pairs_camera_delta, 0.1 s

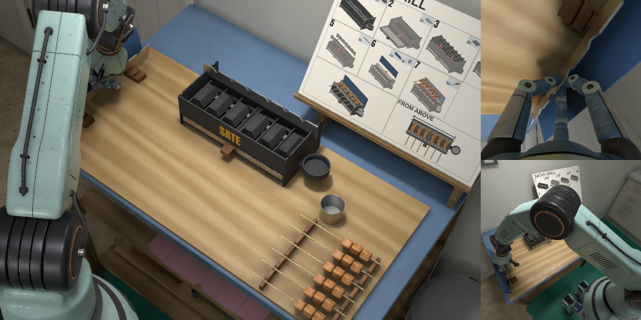R -324 -187 1619, -25 42 87, -76 -65 10, 0, tips 0 -9 146, 5 4 146, -5 4 146. Base. Camera 1242, 0 -60 -80

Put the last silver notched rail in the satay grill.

position x=+3 y=-18 z=-27 rotation rx=+0.0 ry=+0.6 rz=+0.8 grip=+39 thumb thumb_x=+0 thumb_y=+29 thumb_z=-20 index index_x=-32 index_y=-20 index_z=-33 middle middle_x=+32 middle_y=-20 middle_z=-32 | base forward=+0 left=+0 turn_left=+0.0
